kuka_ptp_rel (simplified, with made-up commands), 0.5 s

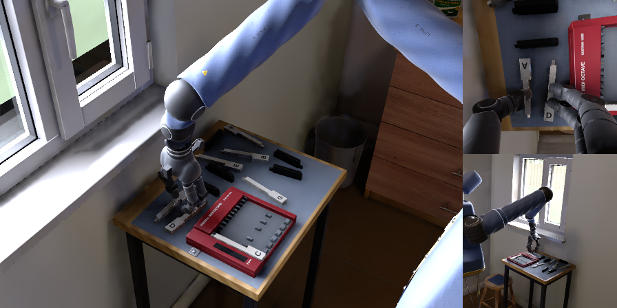R joints 115 2 -128 95 -56 17 -2, 773 90 55, 8 -8 -99, -100 -5 -8, 30, tips 0 -27 177, 15 26 178, -15 26 178. Torso joints 593. Base. Camera -25 773 1098, 52 -56 -65, -72 -69 2

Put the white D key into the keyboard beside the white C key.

PTP_REL {A1 -1.14, A2 -0.13, A3 -0.37, A4 -0.56, A5 0.27, A6 -0.77, A7 -0.03}
GRIP(30.1)
